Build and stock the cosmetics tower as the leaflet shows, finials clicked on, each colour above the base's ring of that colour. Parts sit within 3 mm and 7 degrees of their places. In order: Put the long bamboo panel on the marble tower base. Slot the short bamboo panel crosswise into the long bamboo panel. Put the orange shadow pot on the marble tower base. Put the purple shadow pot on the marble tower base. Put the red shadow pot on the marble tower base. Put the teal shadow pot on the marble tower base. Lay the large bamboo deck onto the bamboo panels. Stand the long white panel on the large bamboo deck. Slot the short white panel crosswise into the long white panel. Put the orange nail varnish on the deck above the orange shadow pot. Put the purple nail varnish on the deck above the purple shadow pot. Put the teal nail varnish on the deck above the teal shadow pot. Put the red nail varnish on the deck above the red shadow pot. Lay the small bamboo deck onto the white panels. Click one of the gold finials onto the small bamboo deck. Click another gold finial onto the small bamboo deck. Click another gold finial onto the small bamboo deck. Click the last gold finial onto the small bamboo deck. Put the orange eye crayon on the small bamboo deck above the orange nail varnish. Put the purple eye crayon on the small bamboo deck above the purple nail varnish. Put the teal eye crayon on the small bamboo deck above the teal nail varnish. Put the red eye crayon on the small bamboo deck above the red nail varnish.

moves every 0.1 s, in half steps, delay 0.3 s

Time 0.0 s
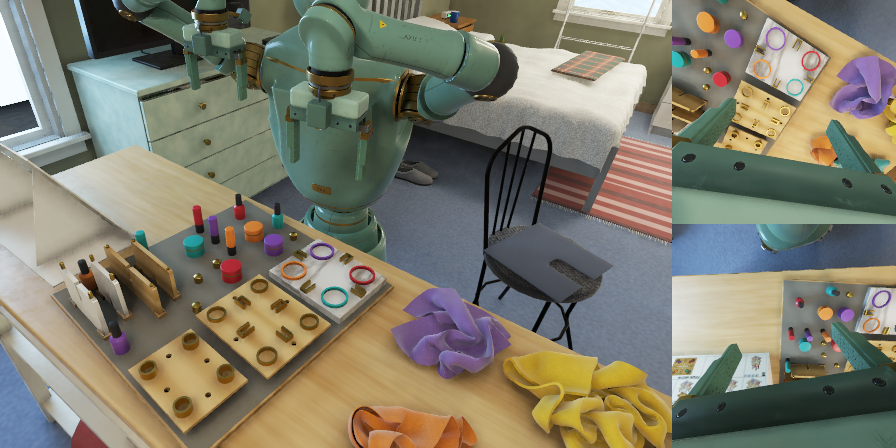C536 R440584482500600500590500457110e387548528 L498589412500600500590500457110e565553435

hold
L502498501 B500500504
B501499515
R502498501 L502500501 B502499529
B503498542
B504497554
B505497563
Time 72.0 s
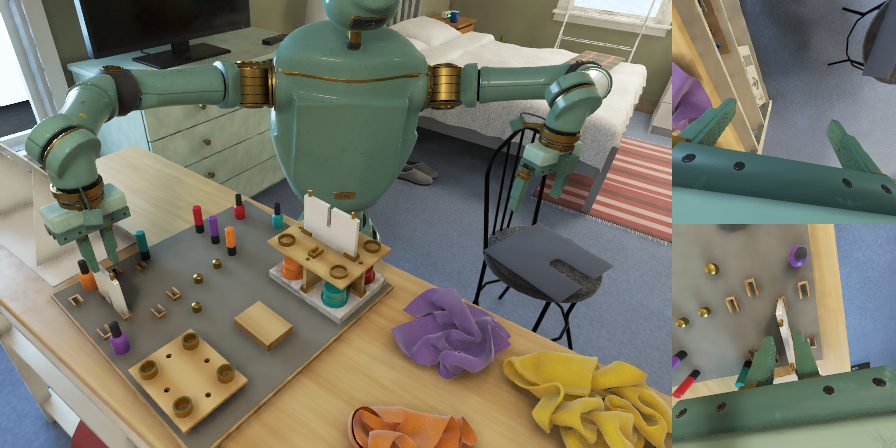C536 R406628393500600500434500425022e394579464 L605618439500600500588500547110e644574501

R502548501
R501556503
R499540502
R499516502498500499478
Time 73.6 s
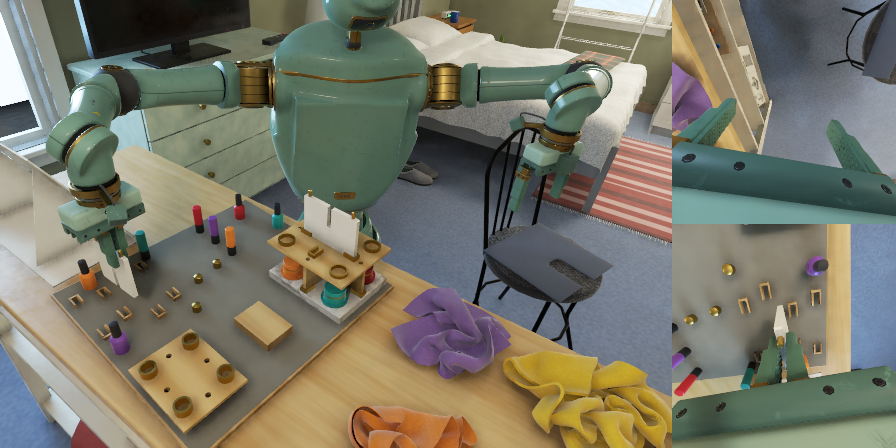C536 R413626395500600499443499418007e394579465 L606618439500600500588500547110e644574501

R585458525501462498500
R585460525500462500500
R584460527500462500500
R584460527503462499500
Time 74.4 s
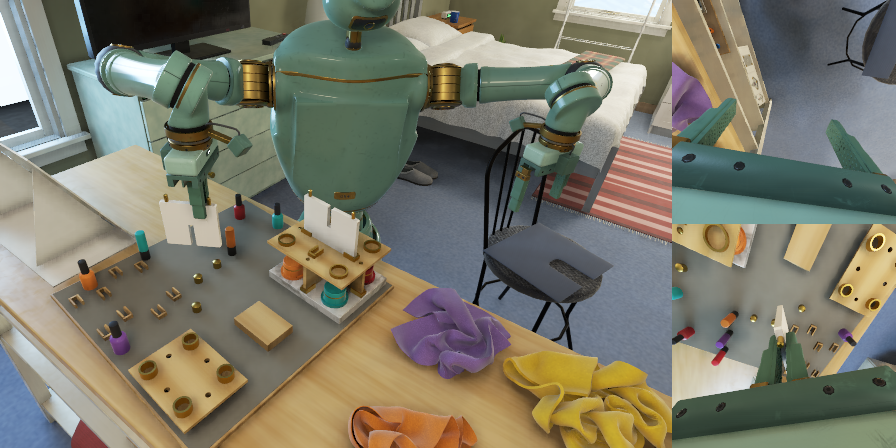C536 R449607405500600500496500400007e402567460 L605618439500600500588500547110e644574501

R582460527500462500500
R583460525501464498500
R583462525501464498500
R582462527500462500500
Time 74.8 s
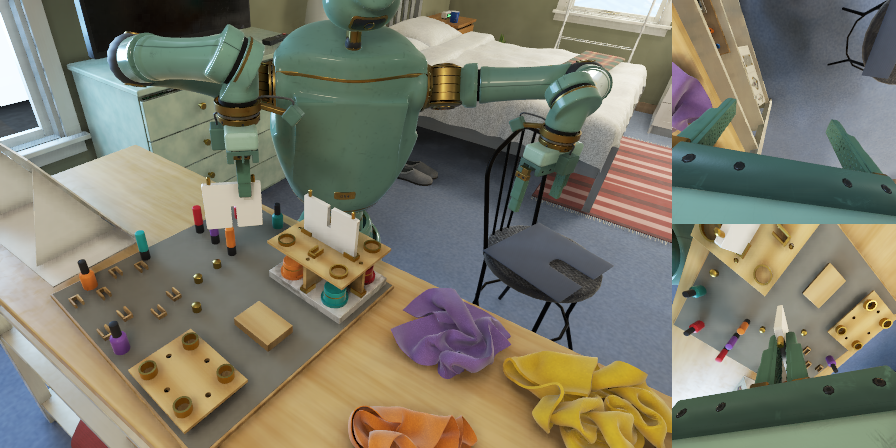C536 R467599411500600499525499403007e411561456 L605618439500600500588500547110e644574501

R582464527500462500500
R583470525500464500500
R581480524500464500500
R576492524501464498500
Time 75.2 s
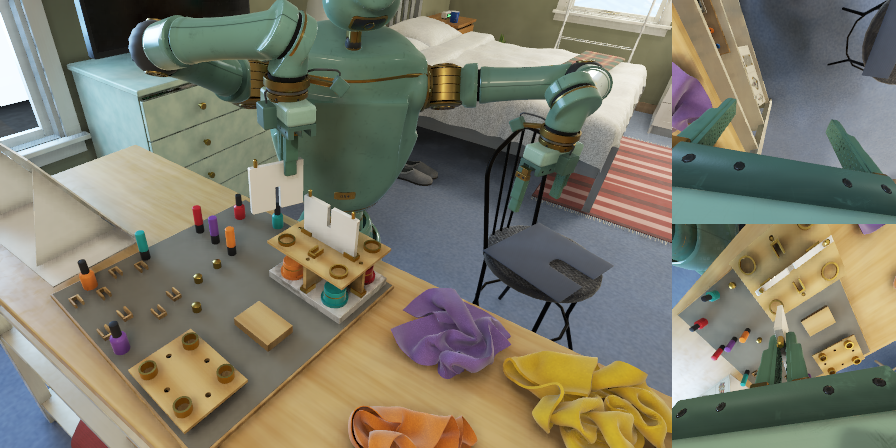C536 R485591416500600499551499414007e423555453 L605618439500600500588500547110e644574501

R559514519501472498500
R536530512498484499500
R515524506498492499500
R503508503
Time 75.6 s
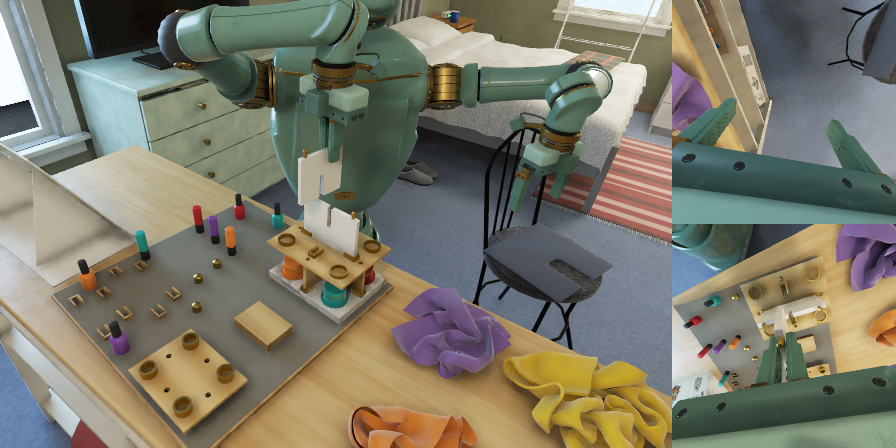C536 R502588421500600500572500430007e437550451 L606618439500600500588500547110e644574501

hold
hold
R500504500
R500510500
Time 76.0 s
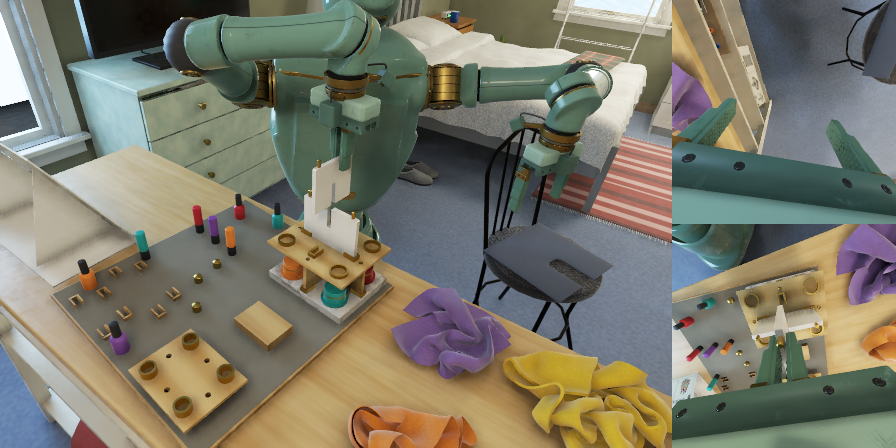C536 R505592422501600499575499434007e439553449 L605618439500600500588500547110e644574501

R499516502
R499522502501500498500
R499544502
R500566500
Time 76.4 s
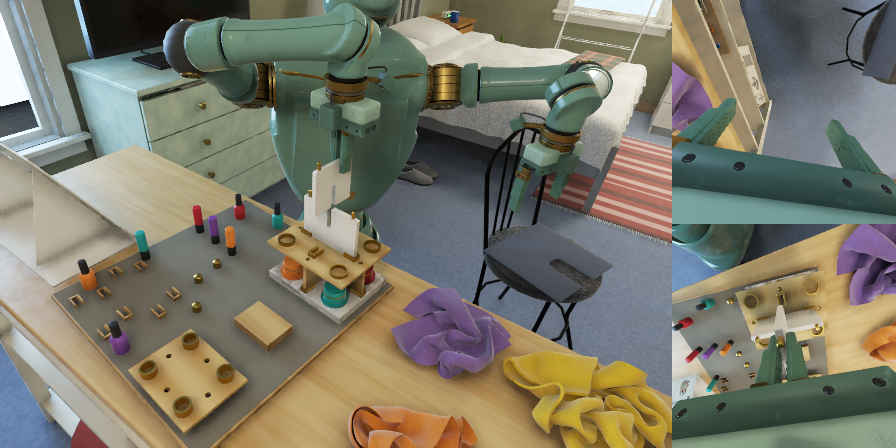C536 R505594422500600499575499434007e439553448 L606618439500600500588500547110e644574501

R500576500
R499574502
R499552502500500500500
R499528502
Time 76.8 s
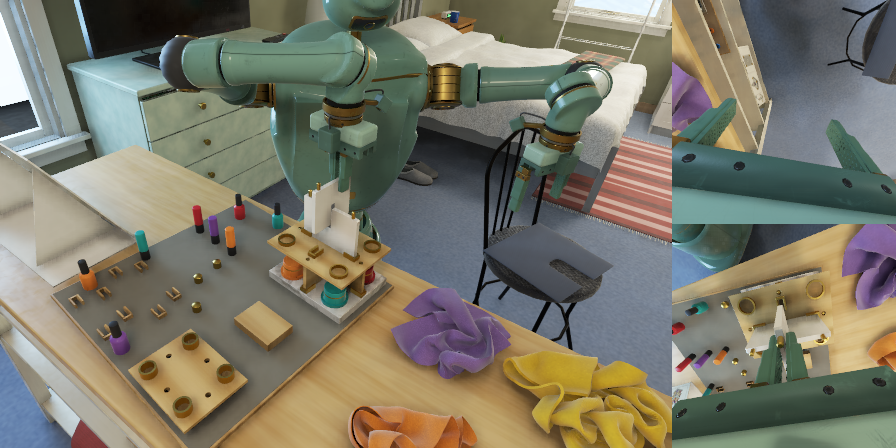C536 R505605422501600500575499434007e437559446 L606618439500600500588500547110e644574501

R499514502
R499508502
R499504502
hold
